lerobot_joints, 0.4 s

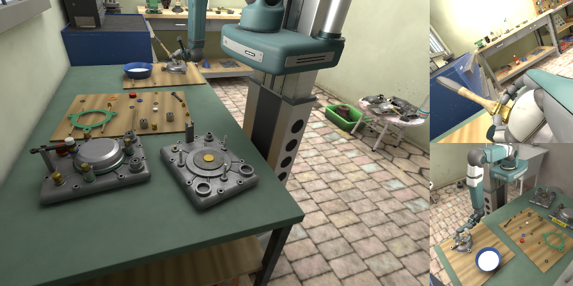R joints 85 72 104 -69 78, 145 -613 882, 64 -67 -36, -73 -68 -3, 11, tips 17 27 108, 18 63 109, 6 45 62. Torso joints 747. Base. Camera 558 629 1251, -41 -69 -59, -88 47 6
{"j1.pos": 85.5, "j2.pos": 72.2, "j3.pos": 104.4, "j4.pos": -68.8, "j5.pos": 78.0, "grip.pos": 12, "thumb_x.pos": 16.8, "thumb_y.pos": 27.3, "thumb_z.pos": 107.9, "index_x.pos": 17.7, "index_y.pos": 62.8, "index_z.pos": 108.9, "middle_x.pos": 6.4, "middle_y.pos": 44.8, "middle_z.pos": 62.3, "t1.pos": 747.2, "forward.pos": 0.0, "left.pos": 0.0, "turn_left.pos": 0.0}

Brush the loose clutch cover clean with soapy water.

{"j1.pos": 83.4, "j2.pos": 73.2, "j3.pos": 98.7, "j4.pos": -64.2, "j5.pos": 78.1, "grip.pos": 0, "thumb_x.pos": 16.9, "thumb_y.pos": 37.5, "thumb_z.pos": 101.8, "index_x.pos": 20.5, "index_y.pos": 47.1, "index_z.pos": 99.9, "middle_x.pos": 6.4, "middle_y.pos": 44.9, "middle_z.pos": 62.2, "t1.pos": 747.2, "forward.pos": 0.0, "left.pos": 0.0, "turn_left.pos": 0.0}
